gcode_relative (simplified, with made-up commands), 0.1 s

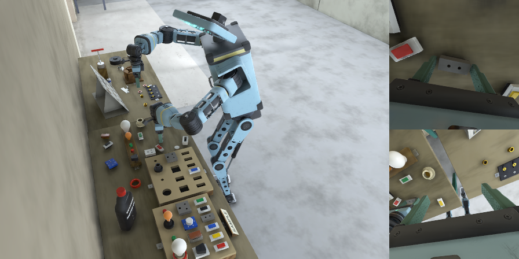R 559 -78 267, 1 0 -100, 0 -100 0, 110. L 445 208 29, 0 0 -100, -1 -100 0, 72. Base. Camera 368 1680 1258, -7 -77 -63, -99 11 -2

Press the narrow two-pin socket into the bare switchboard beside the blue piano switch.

G4 P0
